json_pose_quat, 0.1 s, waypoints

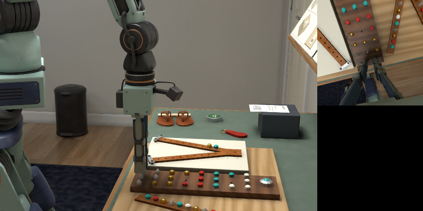R 306 -288 66, 0 -1 -100, -33 -95 0, 20. Base. Camera 119 -1340 498, 20 94 -27, 98 -21 0
{"arm": {"position": [0.306, -0.288, 0.066], "rotation": [0.002, 0.986, -0.165, 0.003], "gripper": 0.020}, "base": [0.000, 0.000, 0.000]}

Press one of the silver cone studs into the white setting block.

{"arm": {"position": [0.306, -0.288, 0.054]}, "base": [-0.001, 0.001, 0.000]}
